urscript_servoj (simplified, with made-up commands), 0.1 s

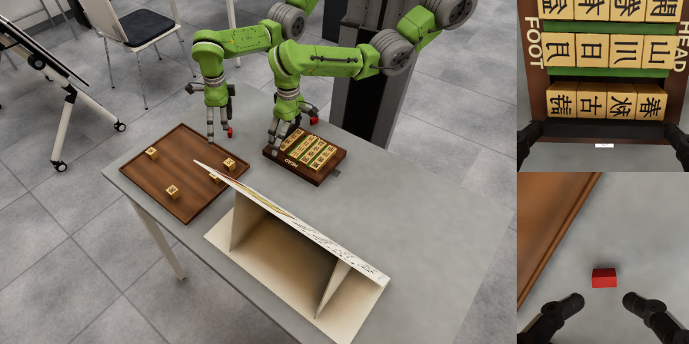R joints 13 -13 57 63 128 137 -91, 480 -289 63, 0 0 -100, -89 -45 0, 126, tips 18 -99 131, 18 104 128, -18 24 147, -18 -24 147. L joints -40 3 38 67 122 141 -25, 427 -75 53, 1 6 -100, 99 -16 0, 126, tips 18 99 131, 18 -103 128, -18 -57 147, -18 60 147. Torso joints 772. Base. Camera 1083 268 782, -52 -37 -77, -52 85 -6
right: servoj([0.2224, -0.2217, 0.9936, 1.0999, 2.2419, 2.3831, -1.5908])
right: rq_move(0)
right: set_thumb([0.018, -0.099, 0.131])
right: set_index([0.018, 0.104, 0.128])
right: set_middle([-0.018, 0.024, 0.147])
right: set_ring([-0.018, -0.024, 0.147])
left: servoj([-0.6944, 0.0549, 0.6554, 1.1693, 2.1343, 2.4624, -0.4378])
left: rq_move(0)
left: set_thumb([0.018, 0.099, 0.131])
left: set_index([0.018, -0.103, 0.128])
left: set_middle([-0.018, -0.057, 0.147])
left: set_ring([-0.018, 0.060, 0.147])
set_torso([0.772])
set_base([0.000, 0.000, 0.0000])

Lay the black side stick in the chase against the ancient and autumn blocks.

right: servoj([0.2223, -0.2204, 0.9928, 1.0990, 2.2422, 2.3826, -1.5905])
right: set_thumb([0.018, -0.100, 0.131])
right: set_ring([-0.018, -0.024, 0.148])
left: servoj([-0.6778, 0.1057, 0.6461, 1.0959, 2.1373, 2.4973, -0.4731])
left: set_middle([-0.018, -0.055, 0.147])
left: set_ring([-0.018, 0.058, 0.147])
